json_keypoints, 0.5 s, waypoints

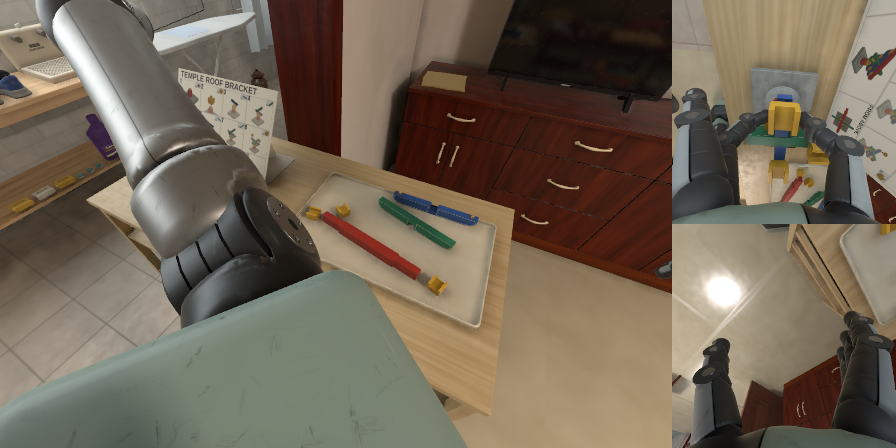R 590 -12 294, 0 0 -100, 0 100 0, 126, tips 0 -75 145, 23 74 147, 0 74 147, -23 74 147. L -62 865 191, 1 -2 -100, 79 61 0, 28, tips 0 23 144, 23 -89 140, 0 -22 146, -23 -78 145. Base. Head 65 48. Camera 86 75 599, 28 60 -75, 91 -42 0
{"right": {"points": [590.4, -11.7, 414.0, 590.2, -85.0, 294.1, 590.2, 61.1, 293.8], "thumb": [0.0, -75.3, 145.1], "index": [23.0, 73.6, 146.7], "middle": [0.0, 73.6, 146.7], "ring": [-23.0, 73.6, 146.7]}, "left": {"points": [-62.7, 867.1, 311.2, -42.8, 879.8, 191.1, -80.6, 850.7, 191.3], "thumb": [0.0, 23.4, 144.3], "index": [23.0, -89.0, 140.0], "middle": [0.0, -22.1, 146.0], "ring": [-23.0, -77.5, 145.0]}, "base": [0.0, 0.0, 0.000], "head": [1.132, 0.838]}

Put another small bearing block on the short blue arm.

{"right": {"points": [590.6, -11.7, 413.9, 590.4, -85.0, 294.0, 590.4, 61.1, 293.8]}, "left": {"points": [-62.5, 866.7, 306.2, -48.8, 874.6, 186.1, -74.4, 855.0, 186.2], "thumb": [0.0, 4.8, 137.6], "index": [23.0, -90.1, 139.8], "middle": [0.0, 5.0, 134.9], "ring": [-23.0, -78.1, 145.0]}, "base": [-0.1, 0.1, 0.000]}
